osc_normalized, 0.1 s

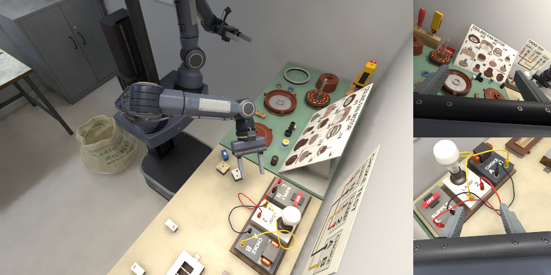R 621 -169 167, 53 -46 -72, -66 -75 -1, 58. L 237 387 282, 99 -13 -7, -9 -90 43, 110. Base. Camera 750 -560 876, -39 47 -79, 80 60 -4

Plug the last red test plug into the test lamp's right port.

[-0.032, 0.032, 0.051, 0.000, 0.000, 0.000, -0.09, 0.000, 0.000, 0.000, 0.000, 0.000, 0.000, -1.00, 0.000, 0.000, 0.000]
